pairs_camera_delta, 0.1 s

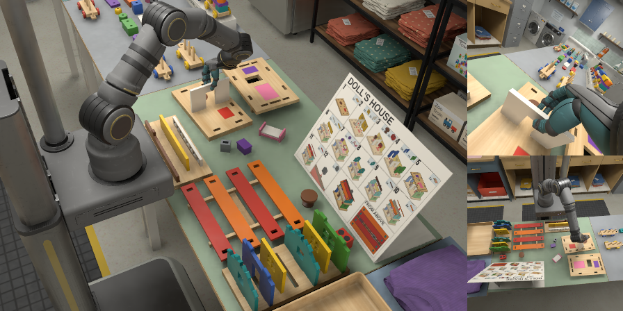R -75 -226 1660, -17 78 60, -50 -59 63, 17, tips 13 25 104, 20 54 105, 5 54 105. Base. Camera 1103, 0 -71 -70

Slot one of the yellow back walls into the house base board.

position x=+3 y=-14 z=-29 rotation rx=-0.1 ry=+1.1 rz=+1.0 grip=+1 thumb thumb_x=+0 thumb_y=+0 thumb_z=+0 index index_x=+0 index_y=+0 index_z=+0 middle middle_x=+0 middle_y=+0 middle_z=+0 | base forward=+0 left=+0 turn_left=+0.0
